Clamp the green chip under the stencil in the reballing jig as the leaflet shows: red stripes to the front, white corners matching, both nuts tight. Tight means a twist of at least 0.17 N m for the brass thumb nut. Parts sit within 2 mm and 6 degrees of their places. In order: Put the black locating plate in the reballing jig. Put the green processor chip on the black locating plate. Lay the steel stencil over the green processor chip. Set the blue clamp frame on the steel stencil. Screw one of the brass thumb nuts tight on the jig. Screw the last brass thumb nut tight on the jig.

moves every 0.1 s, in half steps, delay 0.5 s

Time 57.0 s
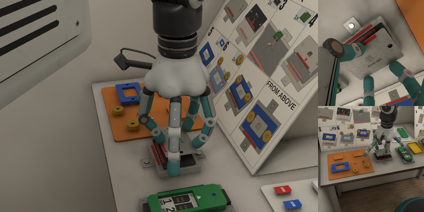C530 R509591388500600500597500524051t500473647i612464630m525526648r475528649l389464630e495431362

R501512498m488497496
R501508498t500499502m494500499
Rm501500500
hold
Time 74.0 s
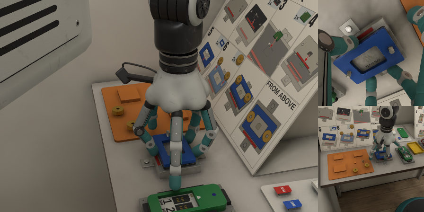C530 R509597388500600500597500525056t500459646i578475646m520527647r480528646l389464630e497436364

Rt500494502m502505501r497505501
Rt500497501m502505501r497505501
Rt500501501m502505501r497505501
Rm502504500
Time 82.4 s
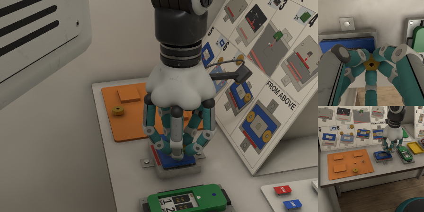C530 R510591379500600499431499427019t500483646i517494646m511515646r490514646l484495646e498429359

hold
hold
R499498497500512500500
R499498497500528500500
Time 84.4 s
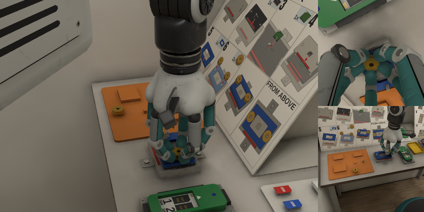C530 R510594379500600500478500597019t500483646i517495646m510515646r489514646l484495646e498431360

R500498500500602500500i485506491l517508490
R500500500500602500500
R500498500502602501500
R500498500502602501500
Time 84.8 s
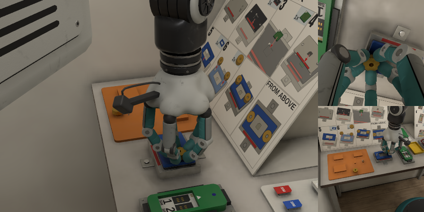C530 R510594379500600500552500585019t500483646i517495646m510515646r489514646l484495646e498431360

R500500500500602500500
R500500500500602500500
R501498498500602500500
R501498498500602500500
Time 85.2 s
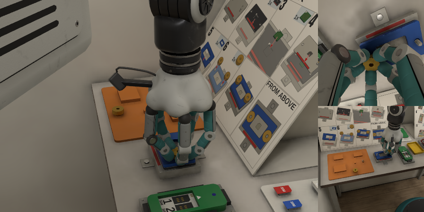C530 R510594379500600500597500525019t500483646i517495646m510515646r489514646l484495647e498431360

R501500498500602500500
R501500498501602498500
R501500498501602498500
R501500498500602500500
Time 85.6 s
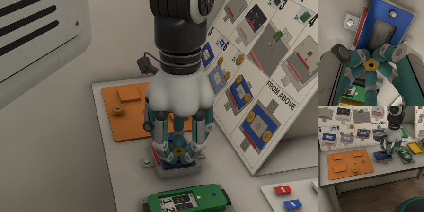C530 R510594379500600500586500450019t500483646i517495646m510515646r489514646l484495647e498432360

R501500498500602500500
R501500498500592500500
R501498498500556500500
hold
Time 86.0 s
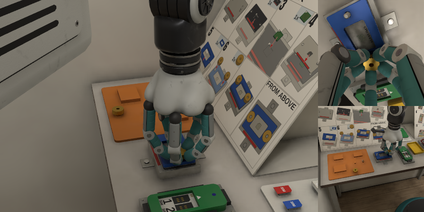C530 R510594379500600500526500404019t500483646i517495646m510515646r489514646l484495647e498432360

R499500497
hold
Rt500509495i490505494m493488493r507488493l512505493
Rt500503498i497502498m498496498r502496498l504502498
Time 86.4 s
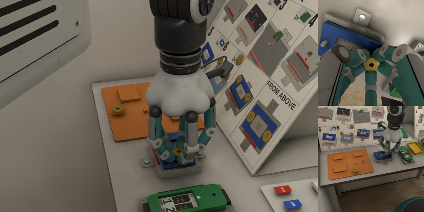C530 R510594379500600500465500406019t500483646i517495646m510515646r489514646l484495647e498432360

R501500498500498500500t500499500i501500500m500501500r500501500l499500500
R501500498500494500500
R501500498500480500500t500499500m500501500r499500500l499500500
R499500497500446500500i501500500m501500500r499500500
R499500497502414501500t500497500i503499500m502502500r498502500l497499500
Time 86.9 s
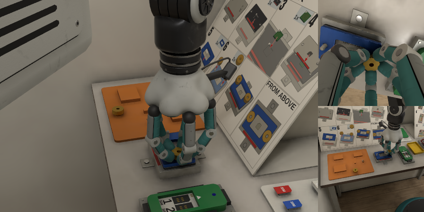C530 R510594379500600500464500407020t500483647i518495646m511515647r489515646l483495647e498432360

R501498498502400501500t500497499m503502499r498503499l497499499
R501498498500396500500m502502500r499502500
R501498498501396498500t500498500i501499500m501500500r500501500
R499498497500398500500
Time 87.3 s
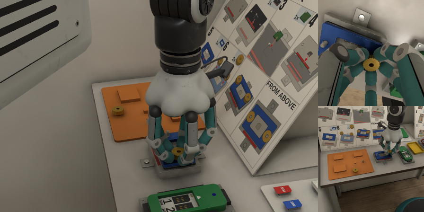C530 R510594379500600500484500401024t500481647i519495646m511517647r488516647l481494647e498432360

R499498497500398500500
R500498500500398500500
R501498498500398500500
R501500498500398500500
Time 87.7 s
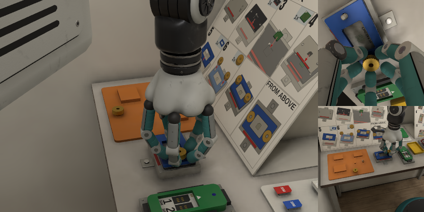C530 R510594379500600500557500418029t500478646i522494646m514519647r486518647l479493646e498432360

R501500498500398500500
R501498498500398500500
R499498497500398500500
R499498497500396500500
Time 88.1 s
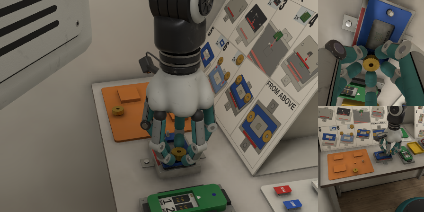C530 R510594379500600500598500482029t500477646i522493646m514518647r487518647l479493646e498432360

R501498498500396500500
R501498498500398500500
R500500500500398500500
R498500499500398500500
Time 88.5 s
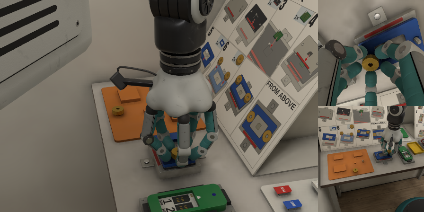C530 R510594379500600500583500556029t500477646i522493646m514518647r487518647l479493646e498432360

R499498497500398500500
R501498498500398500500
R501498498500398500500
R499498497500398500500
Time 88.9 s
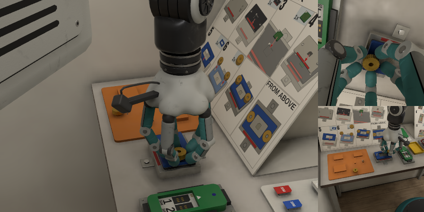C530 R510594379500600500529500596029t500477646i522493646m514518647r487518647l479493646e498432360

R499498497500398500500
R501498498500396500500
R501500498500396500500
R501500498500398500500
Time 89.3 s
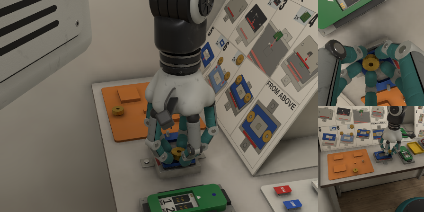C530 R510594379500600500445500583029t500477646i522493646m514518647r487518647l479493646e498432360

R499498497500398500500
R499498497500398500500
R499498497500398500500
R501498498502410501500
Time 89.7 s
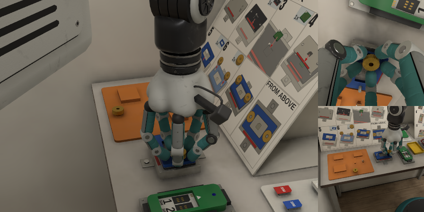C530 R510594379500600500402500520029t500477646i522493646m514518647r487518647l479493646e498432360

R501498498502450501500
hold
R499498497500498500500
hold
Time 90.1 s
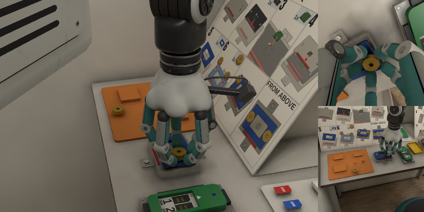C530 R510594379500600500416500445029t500477646i522493646m514518647r487518647l479493646e498432360

hold
R500500500t500502500i499500500m498498500r501498500l502500500
R500500500500504500500t500505500i497501500m497496500r503496500l504501500
R501498498500508500500i497501501m497496500
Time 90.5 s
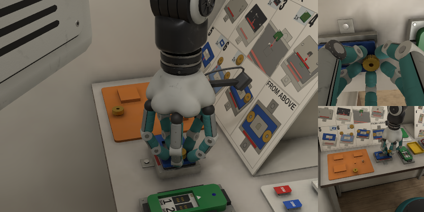C530 R510594379500600500431500428029t500477646i522493646m514518647r487518647l479493646e499432360

R501498498500516500500t500505500i496501501m497496500r503496500l504501500
R499498497500548500500t500499500i496501500m500500499r501499500l504501500
R499498497500584500500t500499500i495502500l500499500
R501500498500600500500t500505498i494502497m495494497r504494497l505502498
R501500498500602500500t500511495i488505492m491488493r508488492l512504493
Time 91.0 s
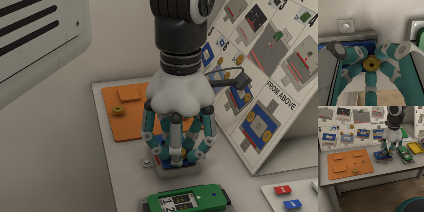C530 R510594379500600500429500429024t500480647i520493646m512516647r488516647l481494646e498432360

R501500498500602500500t500514493i482507488m487484490r511483488l518506489
R500498500500602500500m488484489r511483488
R500498500500602500500t500513493
R501498498500604500500r510484489
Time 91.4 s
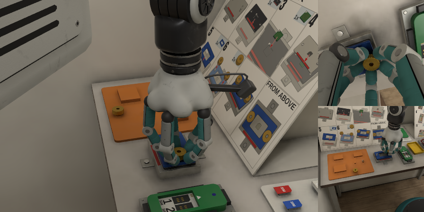C530 R510594379500600500405500467023t500480647i518493648m512516646r489516647l482494647e499432360

R501498498500604500500
R498498499500602500500
R498498499500602500500
R501498498500602500500
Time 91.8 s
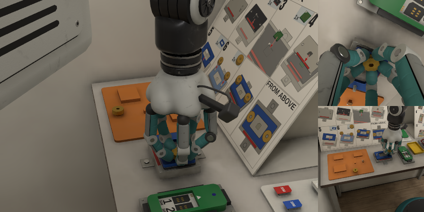C530 R510594379500600500410500543019t500483646i516493646m510514646r491515646l484494646e499432360

R501498498500602500500i484508490
R500498500500602500500
R500498500500604500500
R501498498500604500500
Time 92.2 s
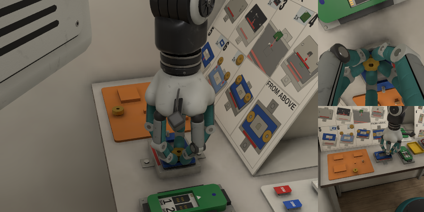C530 R510594379500600500466500594019t500483646i516493646m510514646r491515646l484494646e498432360

R500498500500602500500
R500498500500602500500
R501498498500602500500
R501498498500602500500i485507491m489483489l516507490
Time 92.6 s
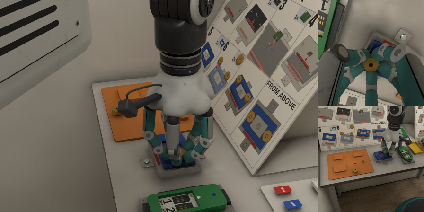C530 R510594379500600500542500591019t500483646i517493646m510514646r491515646l484494646e498432360

R500498500500604500500
R500498500501604498500
R501498498501602498500
R501498498502602501500
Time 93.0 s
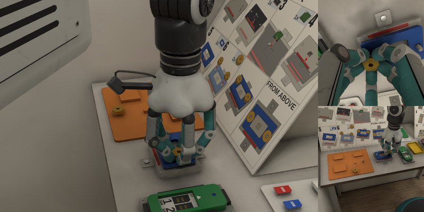C530 R510594379500600500594500535019t500483646i516493646m510514646r490515646l483494646e498432360

R500498500502602501500
R500498500500602500500
R500498500500602500500m488483487r509483489l516506490
R501498498500602500500
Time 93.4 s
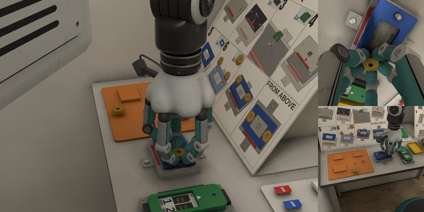C530 R510594379500600500595500467019t500483646i516493646m510514646r491515646l483495646e498432360

R501498498500602500500
R500498500500592500500
R500498500500556500500
hold
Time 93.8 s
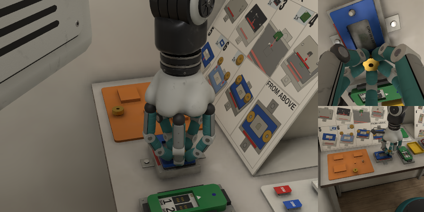C530 R510594379500600500535500406019t500483646i516493646m511514646r491515646l483495646e499432360

hold
Ri487507492m489483488r509484490l516506491
Rt500506497i493504497m495492495r504492496l508503496
R501498498500496500500t500499500i499500500m499500500r500499500l500500501
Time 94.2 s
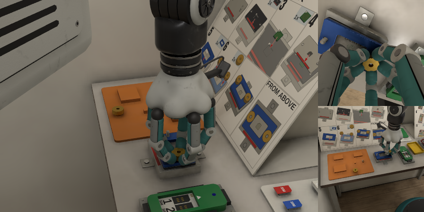C530 R510594379500600500467500406019t500483646i517493646m510514646r490515646l483495646e499432360

R501498498500492500500i500499500m500501500r500501500l499500500
R499500497500482500500t500499500i501500500
R499500497500450500500i501500499m501500499r500500499l500500499
R499500497500416500500t500499499i502500499m501500499r499501499l499500499
R499498497502400501500t500497499i503499499m502501499r498502499l497499499
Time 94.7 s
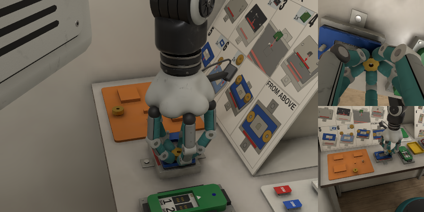C530 R510594379500600500464500407020t500483646i517494647m511514647r490515647l483494646e499432360

R501498498502398501500t500496500m502502500r498503500
R501498498501396498500t500498500i501499500m501501500r499502500l499500500
R499498497501396498500
R498498499500398500500i501500501m500501500l500500501
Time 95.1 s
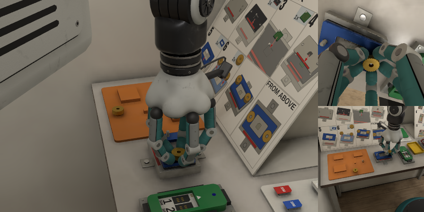C530 R510594379500600500491500400023t500481647i518493647m511516647r489516647l481494647e498432360

R501498498500398500500
R501500498500398500500l499500500
R501500498500398500500i500501500r499500500l499500500
R501498498500398500500
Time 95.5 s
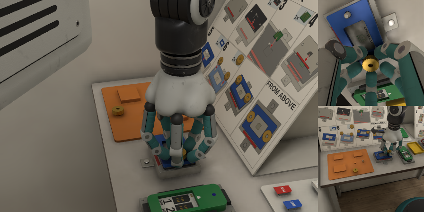C530 R510594379500600500563500423029t500477646i521492646m513518646r487519646l479493646e498432360

R499498497500398500500
R499498497500398500500
R501498498500396500500
R501498498500396500500
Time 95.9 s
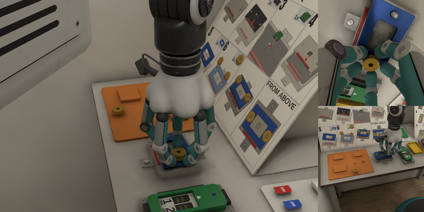C530 R510594379500600500599500489029t500478646i522492647m513518646r487519646l479493646e498432360

R500498500500398500500
R498498499500398500500
R499500497500398500500
R499500497500398500500
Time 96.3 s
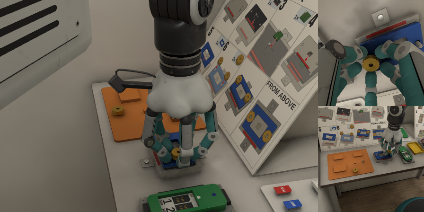C530 R510594379500600500578500562029t500478646i522493647m513518646r486519646l478493646e499432360

R501498498500398500500
R501498498500398500500
R501498498500398500500
R499498497500398500500
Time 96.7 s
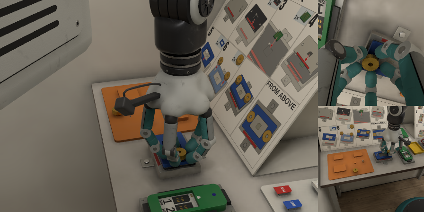C530 R510594379500600500512500599029t500478646i522493647m513518646r486519646l478493646e498432360

R499498497500398500500
R499500497500398500500
R501500498500398500500
R501498498502398501500
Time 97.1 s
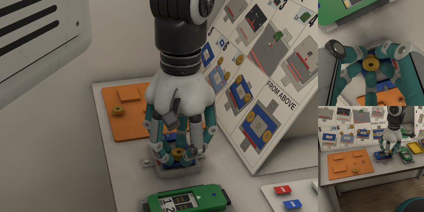C530 R510594379500600500439500579029t500478646i522493647m513518646r486519646l478493646e499432360

R501498498502396501500
R499498497501394498500
R499498497501406498500
R500498500500446500500
